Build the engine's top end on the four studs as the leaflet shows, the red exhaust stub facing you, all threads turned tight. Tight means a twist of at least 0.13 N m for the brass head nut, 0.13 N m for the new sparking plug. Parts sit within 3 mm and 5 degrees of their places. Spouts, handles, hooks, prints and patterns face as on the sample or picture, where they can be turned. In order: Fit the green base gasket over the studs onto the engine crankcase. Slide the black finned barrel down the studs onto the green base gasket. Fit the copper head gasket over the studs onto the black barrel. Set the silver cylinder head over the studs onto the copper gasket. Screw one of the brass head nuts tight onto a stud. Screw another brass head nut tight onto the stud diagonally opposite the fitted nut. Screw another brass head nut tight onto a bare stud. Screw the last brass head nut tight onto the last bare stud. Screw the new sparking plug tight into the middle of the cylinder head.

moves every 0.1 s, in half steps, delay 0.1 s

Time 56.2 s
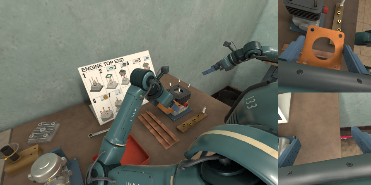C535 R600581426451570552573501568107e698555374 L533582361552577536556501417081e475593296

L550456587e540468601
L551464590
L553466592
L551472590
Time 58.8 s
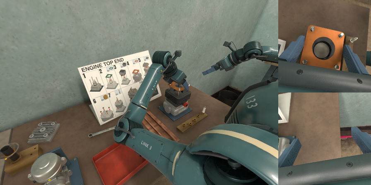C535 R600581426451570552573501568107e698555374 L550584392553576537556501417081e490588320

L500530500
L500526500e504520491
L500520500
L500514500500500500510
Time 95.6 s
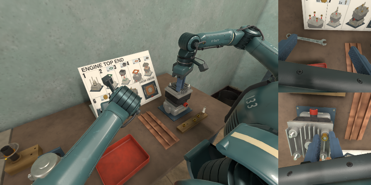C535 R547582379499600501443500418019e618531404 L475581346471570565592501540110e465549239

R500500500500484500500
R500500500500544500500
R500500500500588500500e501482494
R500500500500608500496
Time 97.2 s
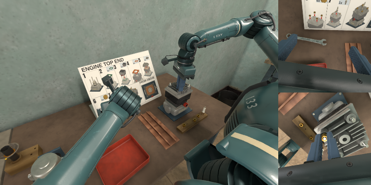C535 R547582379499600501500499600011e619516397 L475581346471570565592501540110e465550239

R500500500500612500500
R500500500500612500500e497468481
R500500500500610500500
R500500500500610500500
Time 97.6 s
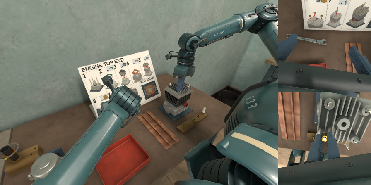C535 R547582379499600501572500569011e618510393 L475581346471570565592501540110e465549239

R500500500500612500500
R500500500500612500500e495466470
R500500500500612500500
R500500500500610500500
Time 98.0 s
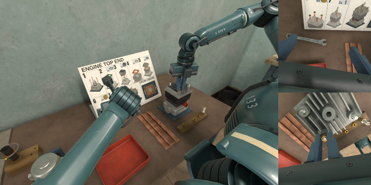C535 R547582379499600501600501505011e618505389 L475581346471570565592501540110e465549239

R500500500500610500500
R498498500500612500500
R498498500500604500500
R498498501500566500500
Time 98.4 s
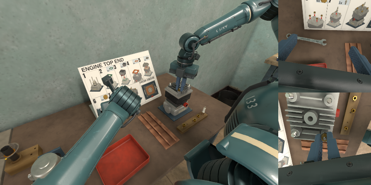C535 R547582379499600501573501432011e616499382 L475581346471570565592501540110e465549239

R498498501500526500500
hold
hold
R498498501500496500510
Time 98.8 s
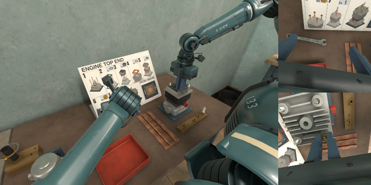C535 R547582379499600501558501418011e615496379 L475581346471570565592501540110e465549239

R498498501500488500508
R500500500500450500500
R502500499500412500500
R502502499500392500500e512528532
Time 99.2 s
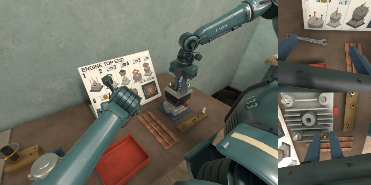C535 R547582379499600501581501442019e616499383 L475581346471570565592501540110e465549239

R500502500500390500500
R500500500500390500500
R500500502500388500500
R500500500500388500500
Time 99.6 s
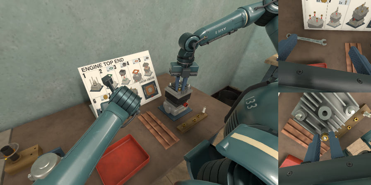C535 R547582379499600501600501508019e618504388 L475581346471570565592501540110e465550239

R500500500500390500500e504526524
R500500500502390500500
R500500500502388500500
R502500500500388500500
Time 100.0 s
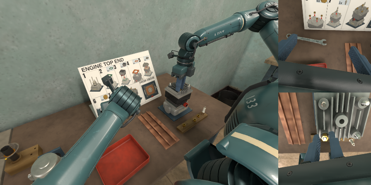C535 R547582379499600501555499584019e618512395 L475581346471570565592501540110e465549239

R500500500500388500500
R500500500500390500500e500524515
R500500498500388500500
R500500500500388500500
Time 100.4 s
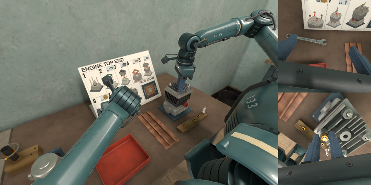C535 R547582379499600501488499599019e619517398 L475581346471570565592501540110e465549239

R500500500500390500500
R500500500500390500500e498522510
R500500500500388498500
R500500500500388500500
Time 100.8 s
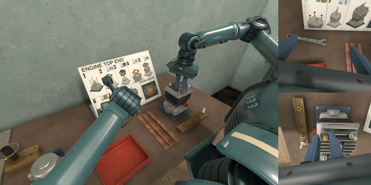C535 R547582379499600501414499551019e618523401 L475581346471570565592501540110e465549239

R500500500500390500500e498520508
R500500500500390500500
R500500498500388500500
R500500500500388500500
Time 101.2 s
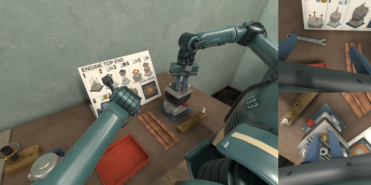C535 R547582379499600501403499474019e618528403 L475581346471570565592501540110e465549239

R500502500500388500500e497518505
R500500500500388500500
R500500500500396500487
R500500500500436500500
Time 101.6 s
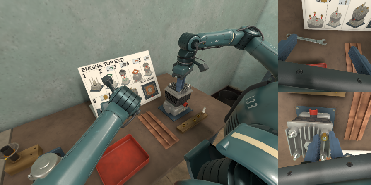C535 R547582379499600501451500413017e618532404 L475581346471570565592501540110e465549239

R500500502500486500500
R500500500500542500500e501486496
R500500500500584500500
R500500500500604500500
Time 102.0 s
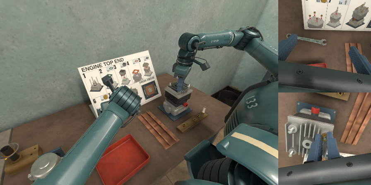C535 R547582379499600501434500425011e618531404 L475581346471570565592501540110e465549239

R500500500500608500500
R500500500500608500500e500478492
R500500500500608500500
R500500500500608500500
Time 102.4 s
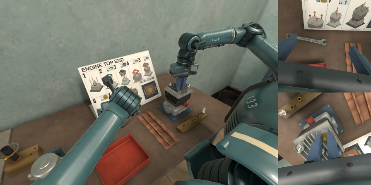C535 R547582379499600501401499483011e618528403 L475581346471570565592501540110e465549239

R500500500500608500500e501476490
R500500500500608500500
R500500500500608500500
R500500500500608500500
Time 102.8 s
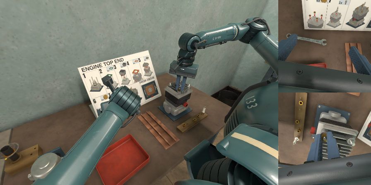C535 R547582379499600501418498558011e619523401 L475581346471570565592501540110e465549239

R500500500500608500500e501474488
R500500500498608500500
R500500500498608500500
R500500500500608500500e500470484
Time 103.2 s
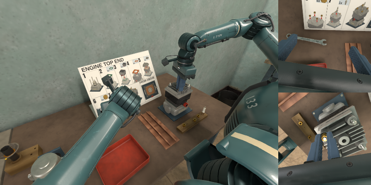C535 R547582379499600501483499598011e619519399 L475581346471570565592501540110e465549239

R500500500500608500500
R500500500500606500500
R500500500500600500500
R500500500500564500500
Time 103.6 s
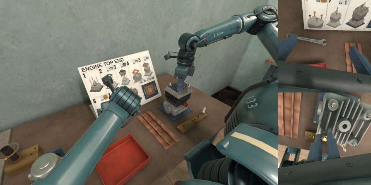C535 R547582379499600501563500578011e618512395 L475581346471570565592501540110e465549239

R500500500500526500500
hold
hold
R500500500500538500500e499484487
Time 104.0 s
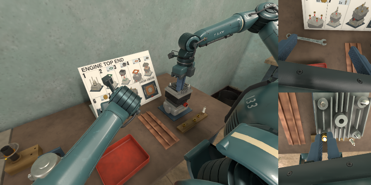C535 R547582379499600501572500570011e618511394 L475581346471570565592501540110e465549239

R500500500500576500500
R500500500500594500500
R500500500500596500500
R500500500500596500500
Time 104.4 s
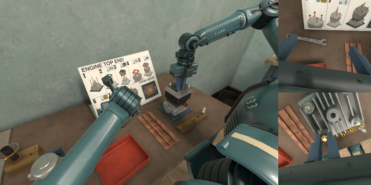C535 R547582379499600501597501524011e618507391 L475581346471570565592501540110e465550239

R500500500500590500500
R500500500500558500500
hold
hold
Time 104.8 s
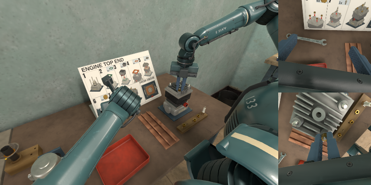C535 R547582379499600501596501473011e617503387 L475581346471570565592501540110e465550239

hold
R498500500500538500500e496484483
R498500500500576500500
R498500500500592500500
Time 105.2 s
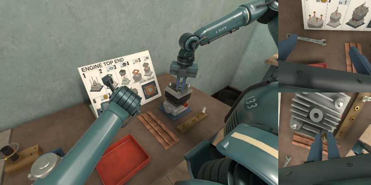C535 R547582379499600501590501456011e617501386 L475581346471570565592501540110e465550239

R498500500500586500500
R498500500500554500500
R498500500500520500500
hold
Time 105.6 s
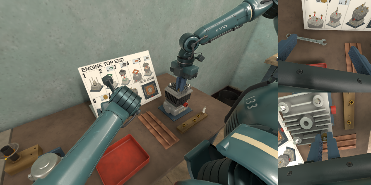C535 R547582379499600501558501419011e615497380 L475581346471570565592501540110e465550239

hold
R498500501500498502510
R498500500500488502508
R498500500502452500500
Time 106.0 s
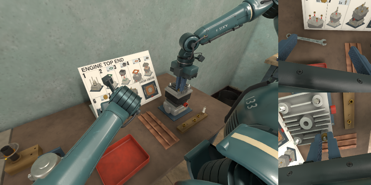C535 R547582379499600501560501420019e615497380 L475581346471570565592501540110e465550239

R500500500502412499500
R502500500500392498500
R501500502500388500500
R500500500500390500500
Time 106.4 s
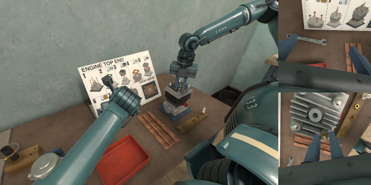C535 R547582379499600501595501469019e617501385 L475581346471570565592501540110e465550239

R500500500500390500500e505528528
R500500500500388500500
R500500500500388500500
R500502498500390500500
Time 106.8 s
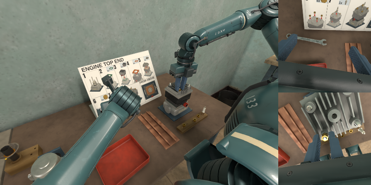C535 R547582379499600501588500547019e618508392 L475581346471570565592501540110e465549239

R500500500500390500500e501528519
R500500500500388500500
R500500500500388500500
R500500500500388500500
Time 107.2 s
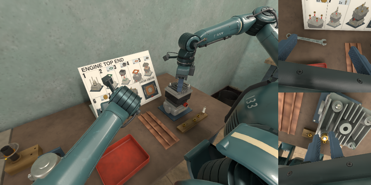C535 R547582379499600501518499598019e619516397 L475581346471570565592501540110e465549239

R500500500500390500500e499522512
R500500500500390500500
R500500500500388500500
R500502500500388500500
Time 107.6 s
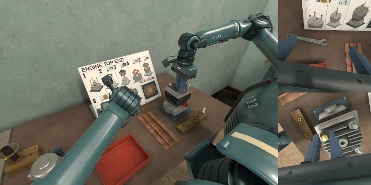C535 R547582379499600501441499581019e619521400 L475581346471570565592501540110e465549239

R500500500500390500500e498520508
R500500498500390500500
R500500500500388500500
R500502500500388500500
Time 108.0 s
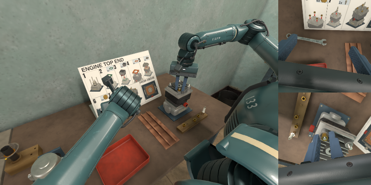C535 R547582379499600501401499514019e618526402 L475581346471570565592501540110e465549239

R500500500500388500500e499516506
R500500500500388500500
R500500500500388500500
R500500500500390500500
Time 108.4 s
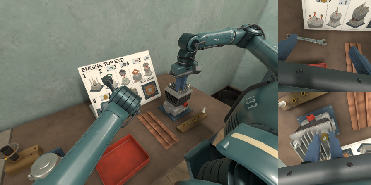C535 R547582379499600501422500438019e618531404 L475581346471570565592501540110e465549239

R500500500500398500487e497514503
R500500500500436500500
R500500500502484500500
R500500500502536500500
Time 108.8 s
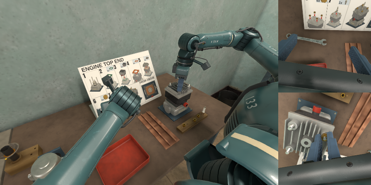C535 R547582379499600501458501409011e618533404 L475581346471570565592501540110e465550239

R500500500500574500500
R500500500500594500500
R500500500500598500500e501480494
R500500500500598500500
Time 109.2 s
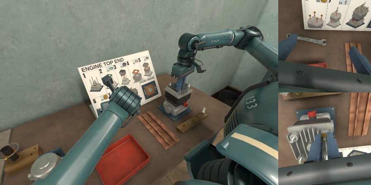C535 R547582379499600502414500449011e618530403 L475581346471570565592501540110e465550239

R500500500500590500500
R500500500500558500500
R500500500500524500500
hold
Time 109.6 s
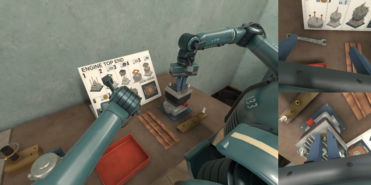C535 R547582379499600502401499489011e618528403 L475581346471570565592501540110e465549239

hold
R500500500500528500500
R500500500500548500500e501486494
R500500500500538500500
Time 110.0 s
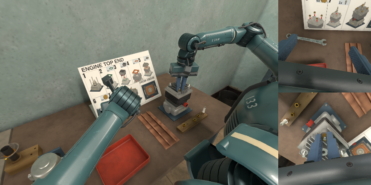C535 R547582379499600502400499505011e618527402 L475581346471570565592501540110e465550239

R500500500500516500500
hold
hold
R500500500500502500511
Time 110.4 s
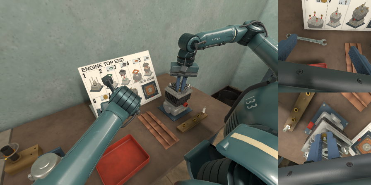C535 R547582379499600502401499511011e618526402 L475581346471570565592501540110e465550239

hold
hold
hold
R500494500
R500486500
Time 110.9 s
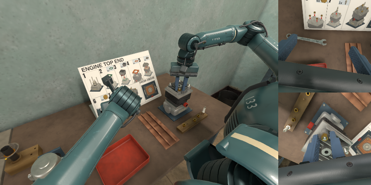C535 R547582379499600502401499512022e618526402 L475581346471570565592501540110e465550239

R505474497
R518466488500496500500
R538474473500488500500
R563496454500476500500
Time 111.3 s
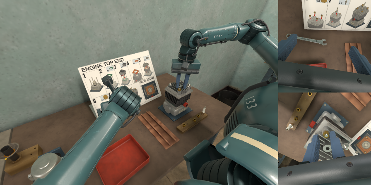C535 R548578378499600502401499511022e620524401 L475581346471570565592501540110e465550239

R578524446500466500500
R578546446498460500500e546516512
R563568456498458500500
R540588471500458498500
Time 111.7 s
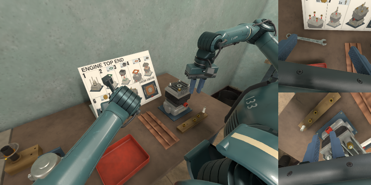C535 R564583367499600501401499485022e631527404 L475581346471570565592501540110e465549239

R520596485500464498500
R506586493498472500500
R500566498498484500500
R500542500500492500500e495518505
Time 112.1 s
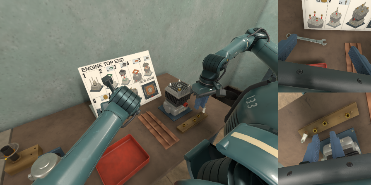C535 R568602364499600501407500462022e629537407 L475581346471570565592501540110e465549239

R500522500e496504501
R500508500
hold
hold
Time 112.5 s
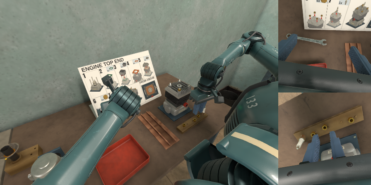C535 R568606364499600501408500460022e628538407 L475581346471570565592501540110e465549239

hold
R500508500
R500518500
R500534500
R500544500500502500500
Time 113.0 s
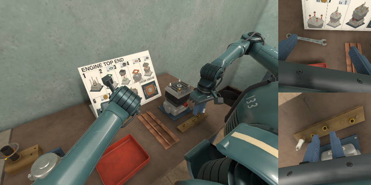C535 R568608364499600501408500460022e628540407 L475581346471570565592501540110e465549239

R498548500
R498544501
R500532502
R500522500
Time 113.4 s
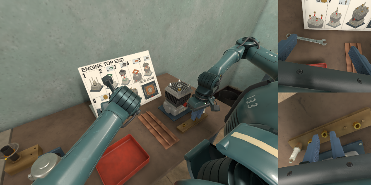C535 R568618364499600501408500461022e626545408 L475581346471570565592501540110e465549239

hold
R500504500
R500500500500500500486
hold
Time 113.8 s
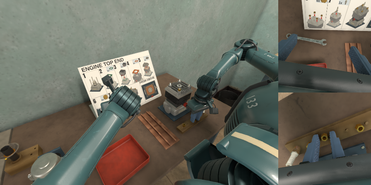C535 R568620364499600501408500461022e626546408 L475581346471570565592501540110e465549239

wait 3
R500502500500500500496
hold
hold
R502490500
R500478500500498500500
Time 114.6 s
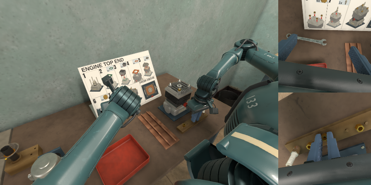C535 R568620364499600501408500461011e626546408 L475581346471570565592501540110e465549239

R500454500500494500500
R500434500500486500500e514460495
R500412502500476500500e513446489
R498396501500468500500
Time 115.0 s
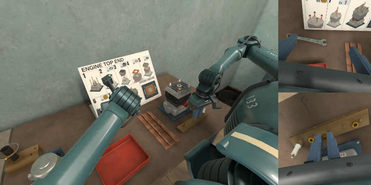C535 R568611364499600501410500457011e627541408 L475581346471570565592501540110e465549239

R496390507500464500500
R494394517500460500500
R484404537500456498500
R475416558500454498500
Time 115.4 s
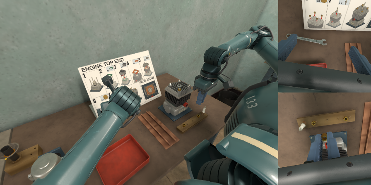C535 R567589366498600502424500435011e632531405 L475581346471570565592501540110e465549239

R465442580500454500500e500494498
R461466593500456500500e496504501
R460484601500460500500e487510503
R458492599502464500500
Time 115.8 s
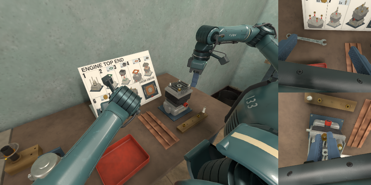C535 R560575383499600501452500412011e631530405 L475581346471570565592501540110e465550239

R462496589502470500500
R469500573502478500500
R480508544502488500500
R491514520502494500500
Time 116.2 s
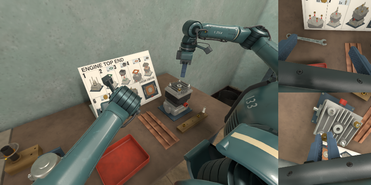C535 R553574400499600501469500405011e627533405 L475581346471570565592501540110e465549239

hold
R500504502
hold
hold
R500510500
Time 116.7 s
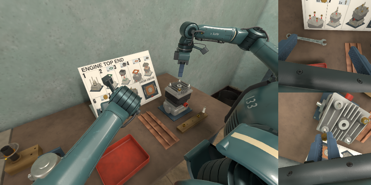C535 R552575402499600501471501404011e626533406 L475581346471570565592501540110e465549239

R500518498
R500520498
R502516500
R502514500
